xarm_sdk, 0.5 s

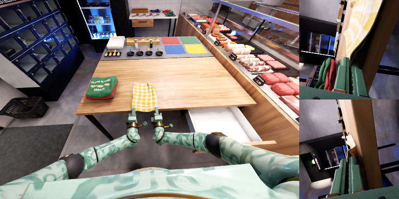R 511 -83 824, 100 -2 -9, -9 0 -100, 3. L 514 79 826, 99 -2 -11, -11 0 -99, 3. Base. Head -4 52. Camera 119 -5 1438, 62 -4 -78, -7 -100 0
right.set_servo_cartesian([510.9, -82.8, 823.6, -94.9, -0.2, -91.0])
right.set_gripper_position(21)
left.set_servo_cartesian([514.5, 79.0, 826.2, -96.1, 0.0, -91.1])
left.set_gripper_position(21)
base.move(0.0, 0.0, 0.0)
head.move(-4.1, 51.6)

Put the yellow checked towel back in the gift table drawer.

right.set_servo_cartesian([513.1, -83.2, 833.1, -98.8, 0.0, -91.0])
right.set_gripper_position(13)
left.set_servo_cartesian([515.1, 78.9, 833.9, -99.7, -0.3, -91.1])
left.set_gripper_position(11)
base.move(0.1, 0.0, 0.0)
